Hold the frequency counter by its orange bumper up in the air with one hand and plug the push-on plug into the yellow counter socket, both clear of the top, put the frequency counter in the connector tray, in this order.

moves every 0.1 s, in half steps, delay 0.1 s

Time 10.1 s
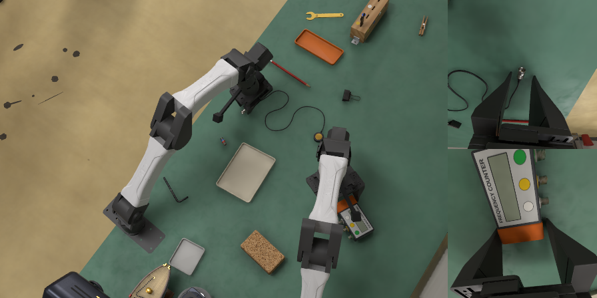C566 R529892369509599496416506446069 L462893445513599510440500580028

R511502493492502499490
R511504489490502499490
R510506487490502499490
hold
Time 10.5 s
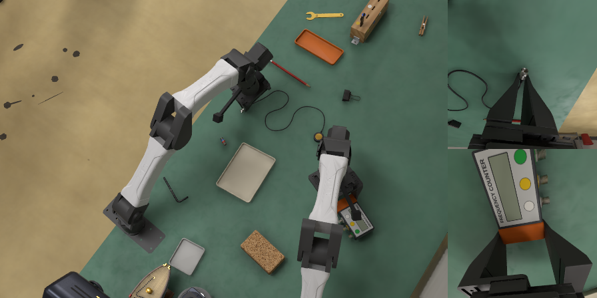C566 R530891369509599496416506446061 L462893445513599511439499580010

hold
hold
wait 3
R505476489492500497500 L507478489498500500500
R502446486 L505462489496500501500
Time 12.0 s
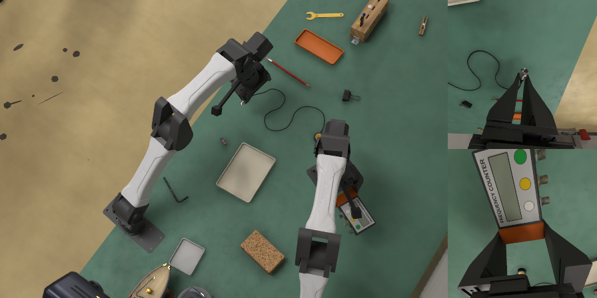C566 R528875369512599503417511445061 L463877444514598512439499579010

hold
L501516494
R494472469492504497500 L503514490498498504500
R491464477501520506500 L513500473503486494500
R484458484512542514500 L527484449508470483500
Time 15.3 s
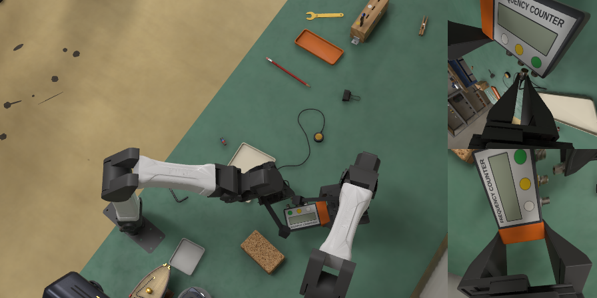C566 R513871356483598512474484595061 L496868367554575539423562489010

L522492485
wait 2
L526488487501506492500
L530486486501508490500
L532484484499510490500
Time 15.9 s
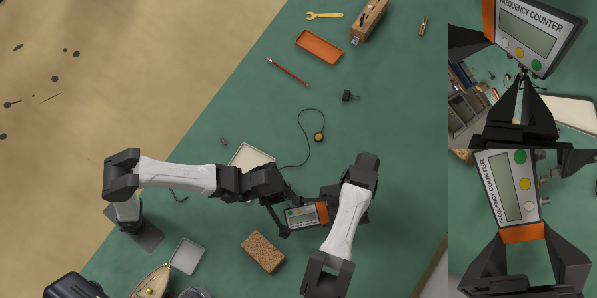C566 R513871356483598512474484595061 L497868367555575538423562489010

L531486482497510492500
L527490479
L523490479497508496500
L523492479497508496500
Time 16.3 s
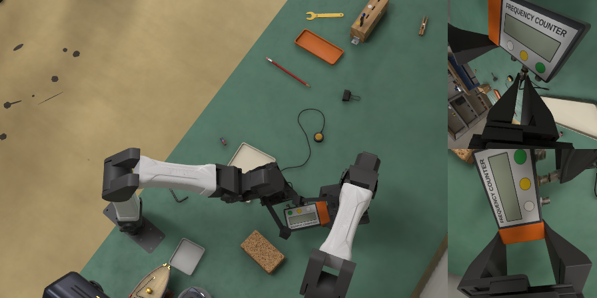C566 R513871356483598512474484595061 L498867366557573537424564490010

L521492480497508496500
L521490480495508495500
L521490480
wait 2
R496472534519508506500 L515494462489516495500
R496466564529510508500 L512496439482526496500
R494452598545514510500 L510496405472538496500
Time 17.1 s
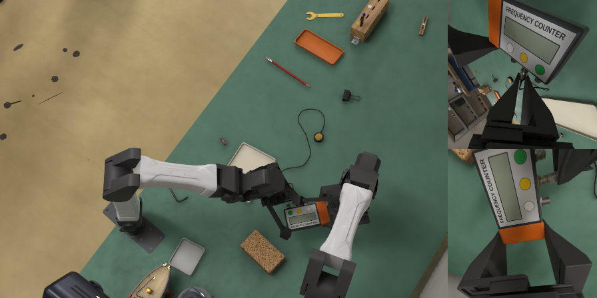C566 R513871356483598512474484595061 L498867365558574535424564490010

R492434630559518513500 L511498368464550495500
R490414662574522517500 L507496334454560496500
R488392692588526521500 L501494301446570497500
R484366720603528527500 L493492267436580498500
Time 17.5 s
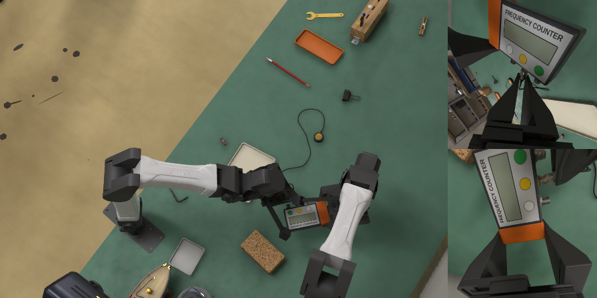C566 R513871356483598513474483595061 L499867364559574533424564492010

R482344740615530531500 L484490242428590499500
R481340744617528531500 L483490238428590499500
R482344736613528530500 L482490246
R485364714601526527500 L488492273436578500500
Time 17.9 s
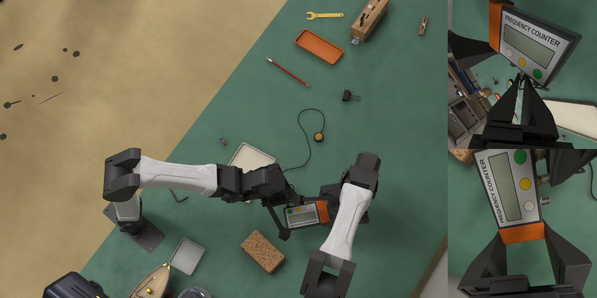C566 R513871358482597515475481595061 L499867363560574531424564493010

R488388690588524521500 L494494306446566499500
R492406662576520518500 L498496339454556498500
R495426636563518514500 L502496371462546497500
R496442608549514510500 L504498402470534498500
R498460578535512508500 L506498434478524497500
R498472548522508505500 L506498465486514498500
R500482518510502503500 L506496497494504497500
R500490486496498501500 L502494529504494499500
R499496460484492500500 L499492554510486499500
R498496453482492500500 L499492558512484500500
L499492552
hold
R497496459
R497496463486494500500 L500492544
R494494481494496503500 L501496524506494499500
R492490499501500504500 L501500506500498500510
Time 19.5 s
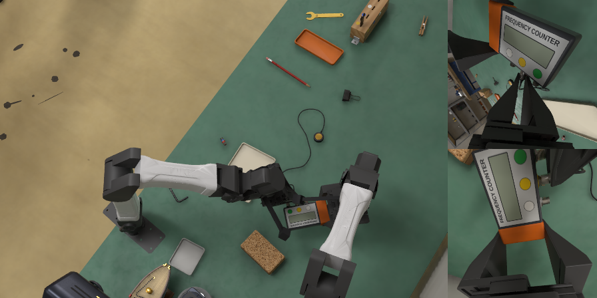C566 R513871356482598512474484595061 L499867366558574534424564492010

R492490501 L502500502500500500506
R494490503
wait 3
L478490513499500504500
L453480524499502506508
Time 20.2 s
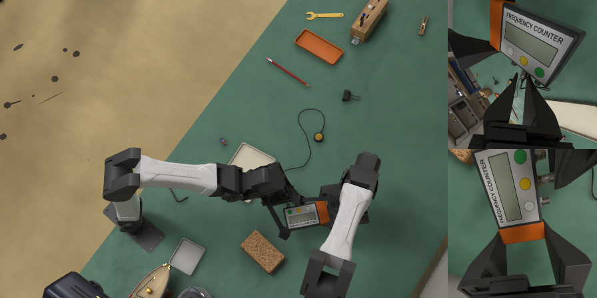C566 R512871356482598512474484595061 L499867366559574534424564492016

R497492492500492502500 L416466528499506510500
R498494482498482498500 L387450530499510510509
R494498487501462494500 L395438537499512510500
R487500494503440488500 L422440547499514510500
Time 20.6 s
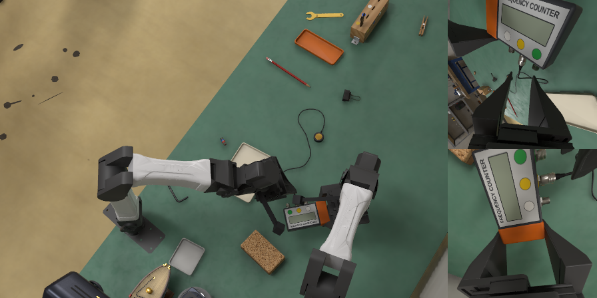C566 R512871356482598512473484595061 L493864369557575533423563492033

R479498505506418483500 L443474567498514518500
R469494518511400479500 L449508588494512530500
R463492522511390477500 L451508603494510530500
R463492520509386477500 L452504607494510530500
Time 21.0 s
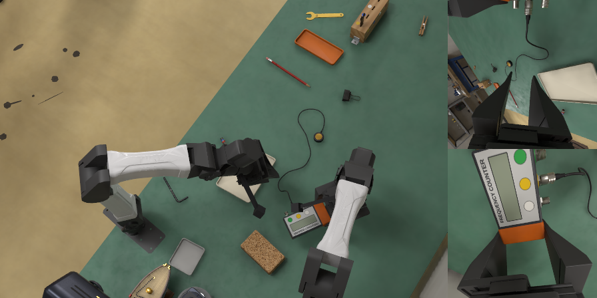C566 R511871356485598510453483587061 L484858377556576532421561493033

R468490514505384476500 L451504603495510528500
R472492515505382474500 L449500598493510527500
R472494515503382474500 L447498598493510525500
R470494514502380472500 L447498602493510525500
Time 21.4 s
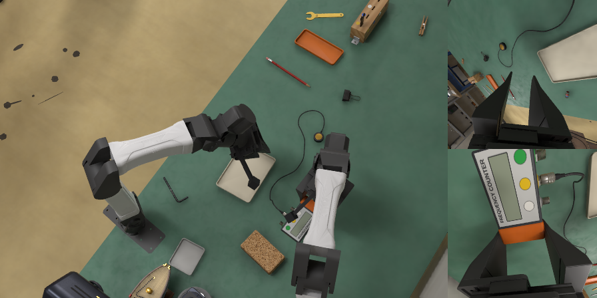C566 R505869361491599512413486548061 L477857396546583532414551492033

R468494516500380472500 L443502604491510525500
R465494522498378471500 L441504603491510527500
R463496524498378471500 L439506601489510527500
R461498525495378473500 L437506601489510527500
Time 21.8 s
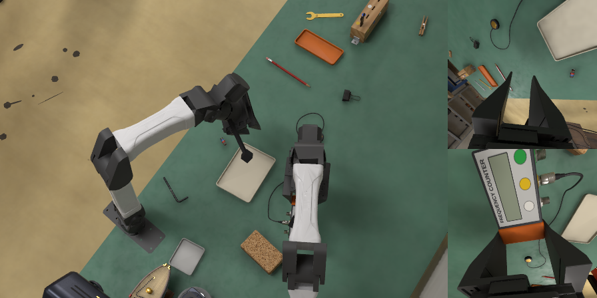C566 R500869364496599513400495506061 L471856411540586531411544491033

R456500527493378473500 L439506603489508525500
R454502528493378473500 L442504606491506523500
R452506532491378473500 L453504601492506519500
R448508532491378473500 L462506590494504515500
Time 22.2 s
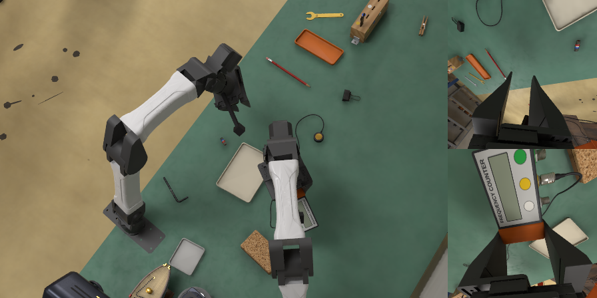C566 R491868369500599513414507449061 L463855430530591529407534490033

R443512533491376473500 L471508569494504513500
R439514535491376473500 L478510546495504509500
R437514534491376473500 L485510524
R433514538491376473500
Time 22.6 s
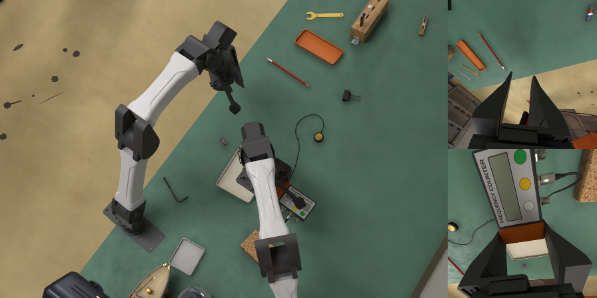C566 R481870374502599513452512413061 L459854443526592530405530489033

R430516540491376475500
R429518539491376475500 L496508501496502503500
R429522537491374475500
R427524539491376475500
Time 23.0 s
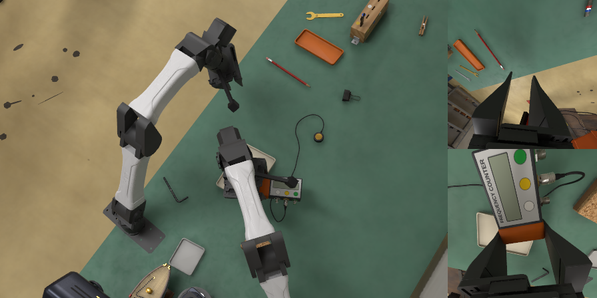C566 R470872378504599512503512401061 L458854444525593529405528490033

R421526551499380478500
R416528562504390480500
R426536557506408483500
R439544549506428487500
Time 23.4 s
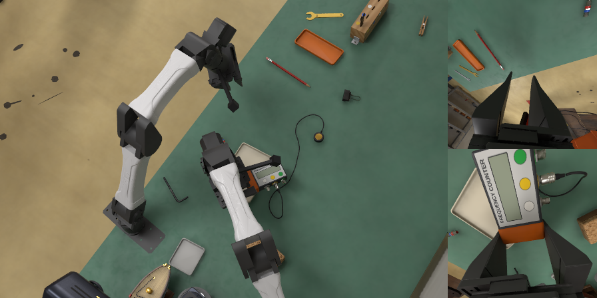C566 R461875382505599511547508412061 L458854444524593528405528490033

R464556528500450486500
R485562508496468487500
R498556500494482487500
hold
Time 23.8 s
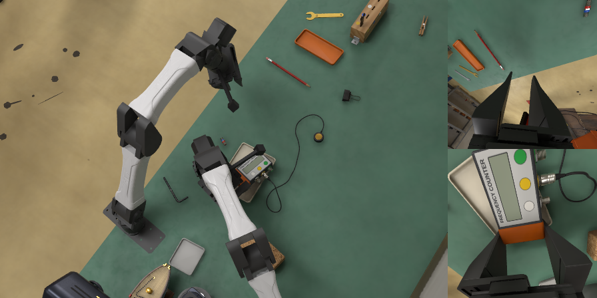C566 R452881386504599512573505432061 L458854444524593528405528490033

hold
hold
R488484513512494498500
R477460519522492503500
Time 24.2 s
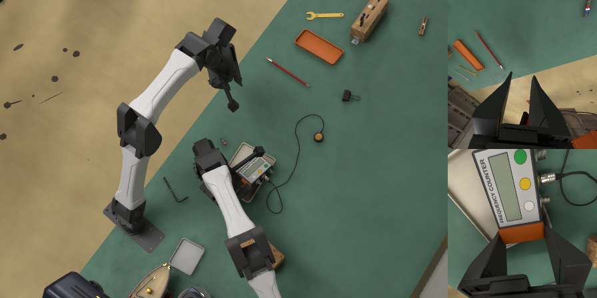C566 R453886385507599509576501435061 L458854444524593528405528490033

R466452526531488506500
R456448529535486510500
R454450530535486512500
R456460531
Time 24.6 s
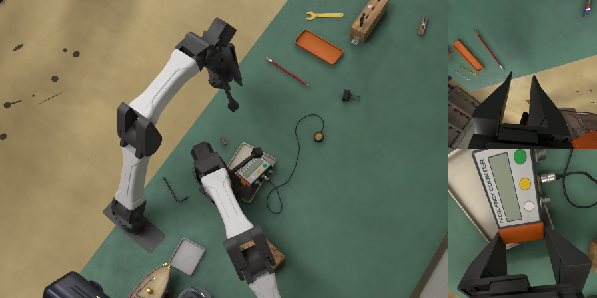C566 R452886385508599514577503436061 L458854444524593528405528490033

R466490528521490507500
R477520523510494503500
R486526516506494501500
R491530511502496498500
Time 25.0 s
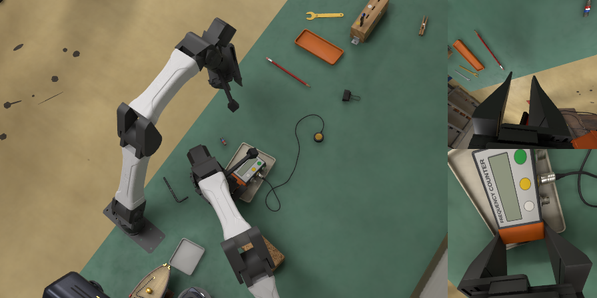C566 R448887387505598520579509439061 L458854444524593528405528490033

R493530507
hold
hold
R496528503501496496513
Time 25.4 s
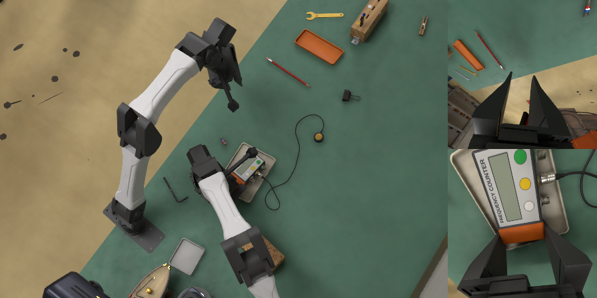C566 R448887388504598521579510439061 L458854444524593528405528490033

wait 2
R498528500
R499524496497496496500
R508504483491496493500
R516480470483498490500
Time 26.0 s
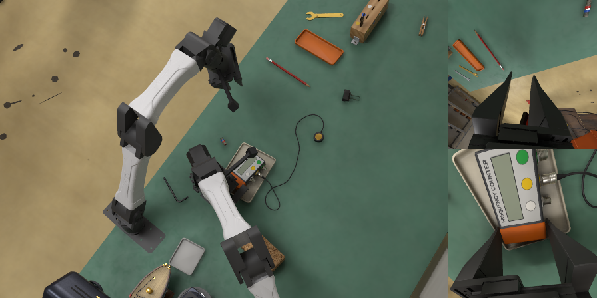C566 R447887388504597522579510440074 L458854444524593528405528490033

R518452468
R513422473487498490500
R503408490499500496500
R496410498506502501500
